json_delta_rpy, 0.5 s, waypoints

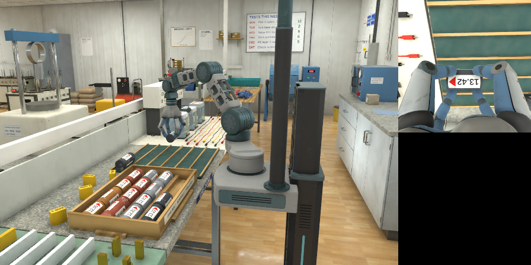R 497 -394 105, 0 0 -100, 73 69 0, 56, tips 0 -36 155, 37 0 157, 0 39 156, -39 0 157. Base. Camera -46 1262 537, 22 -94 -24, -97 -23 -1

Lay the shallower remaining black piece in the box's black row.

{"arm": {"position": {"x": -55.8, "y": 184.2, "z": 19.0}, "rotation": {"roll": 0.4, "pitch": 2.2, "yaw": 0.4}, "grip": 0.26, "thumb": {"thumb_x": 0.0, "thumb_y": 22.2, "thumb_z": -9.3}, "index": {"index_x": -38.6, "index_y": 0.0, "index_z": -20.2}, "middle": {"middle_x": 0.0, "middle_y": -38.4, "middle_z": -19.4}, "ring": {"ring_x": 38.4, "ring_y": 0.0, "ring_z": -19.1}}}
